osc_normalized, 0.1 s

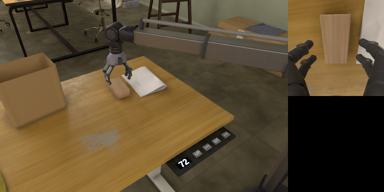R 429 -955 905, 0 0 -100, -95 32 0, 90, tips 18 -53 146, 18 53 147, -18 53 147, -18 -53 147. Camera 1035 -218 1515, -59 -54 -61, -68 73 1

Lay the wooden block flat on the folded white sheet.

[0.000, 0.000, -0.073, 0.000, 0.000, 0.000, -0.44, 0.000, 0.000, 0.000, 0.000, 0.000, 0.000, 0.000, 0.000, 0.000, 0.000, 0.000, 0.000]
